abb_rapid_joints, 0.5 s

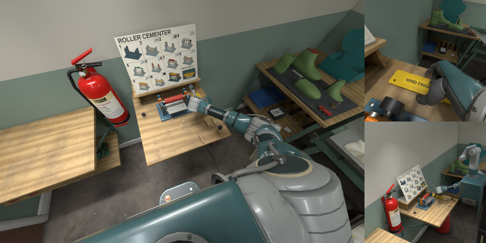R joints 32 42 -55 85 3 -83 142, 588 -328 25, 49 -2 -87, 1 -100 3, 41, tips 15 9 124, 15 85 125, 6 44 75, -10 40 67, -22 39 60. Torso joints 804. Base. Head -19 59. Camera 117 -26 689, 48 -16 -86, -32 -95 0
MoveAbsJ [32.2,41.5,-55.1,84.7,2.7,-82.9,141.9], vmax, fine, tool0;
g_MoveTo 40.6;
Set_thumb [14.8,8.7,124.2];
Set_index [15.1,84.8,125.2];
Set_middle [6.2,43.8,74.6];
Set_ring [-9.8,40.3,66.6];
Set_little [-21.5,38.8,59.9];
Set_torso [804.0];
Set_base [0.0,0.0,0.0];
Set_head [-18.8,59.2];

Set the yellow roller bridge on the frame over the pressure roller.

MoveAbsJ [32.7,40.5,-56.5,81.6,2.5,-80.6,143.1], vmax, fine, tool0;
g_MoveTo 40.7;
Set_index [15.1,85.0,125.2];
Set_middle [6.3,43.8,73.8];
Set_ring [-9.9,40.4,66.1];
Set_little [-21.2,38.8,60.2];
Set_base [0.1,0.0,0.0];
